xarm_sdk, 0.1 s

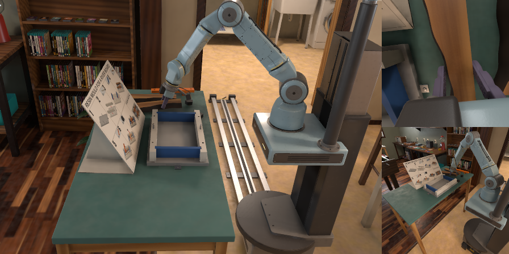R 605 -120 836, 33 4 -94, 9 -100 -1, 44. Base. Camera 598 1338 1555, -7 -87 -49, -100 6 5
arm.set_servo_cartesian([605.4, -120.3, 835.5, -179.5, -19.6, 5.1])
arm.set_gripper_position(522)
base.move(0.0, 0.0, 0.0)

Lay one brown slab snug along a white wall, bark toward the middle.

arm.set_servo_cartesian([591.5, -116.4, 874.5, -179.5, -20.1, 4.1])
arm.set_gripper_position(380)
base.move(0.0, -0.1, 0.0)
